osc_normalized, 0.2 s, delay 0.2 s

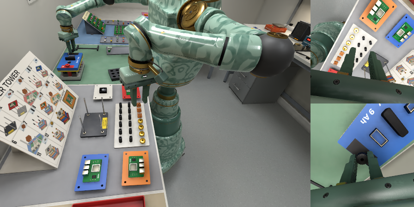R 544 -360 979, 1 0 -100, 68 73 1, 22. L 292 391 1125, 0 -1 -100, 98 19 0, 28. Base. Camera 407 806 1488, -29 -70 -65, -95 31 9

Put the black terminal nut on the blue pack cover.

[0.001, 0.001, -0.033, 0.000, 0.000, 0.000, 0.74, 0.000, 0.000, 0.000, 0.000, 0.000, 0.000, 0.50, 0.000, 0.000, 0.000]
